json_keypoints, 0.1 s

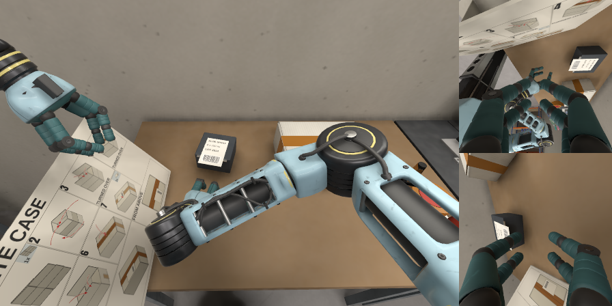R 401 62 95, 69 -16 -71, -69 16 -70, 39, tips 18 -27 131, 19 28 131, -19 28 131, -19 -28 131. L 400 254 309, -13 -49 -86, 97 -26 0, 13, tips 18 15 131, 19 -15 131, -19 -15 131, -19 15 131. Base. Head 0 49. Camera 131 7 589, 66 0 -75, 0 -100 1
{"right": {"points": [318.3, 80.9, 180.1, 421.0, 57.3, 115.6, 380.3, 66.5, 74.2], "thumb": [18.5, -27.5, 130.8], "index": [18.6, 27.5, 130.6], "middle": [-18.6, 27.9, 130.7], "ring": [-18.6, -28.1, 130.8]}, "left": {"points": [415.4, 312.5, 413.0, 415.8, 250.0, 309.2, 383.7, 258.6, 309.2], "thumb": [18.4, 14.7, 130.8], "index": [18.6, -14.7, 131.2], "middle": [-18.6, -14.6, 131.1], "ring": [-18.6, 14.9, 131.2]}, "base": [0.0, 0.0, 0.000], "head": [0.001, 0.850]}

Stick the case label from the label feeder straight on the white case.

{"right": {"points": [318.5, 79.2, 180.1, 421.5, 55.7, 115.8, 380.3, 65.1, 73.9], "thumb": [18.5, -27.7, 130.8], "index": [18.6, 27.7, 130.7], "middle": [-18.6, 27.2, 130.8], "ring": [-18.6, -27.4, 130.9]}, "left": {"points": [416.0, 310.5, 413.4, 416.1, 248.3, 309.4, 384.3, 256.9, 309.5], "thumb": [18.4, 14.0, 130.8], "index": [18.6, -15.0, 131.3], "middle": [-18.6, -14.8, 131.2], "ring": [-18.6, 14.6, 130.8]}, "base": [-2.0, 7.6, 0.019], "head": [-0.001, 0.850]}
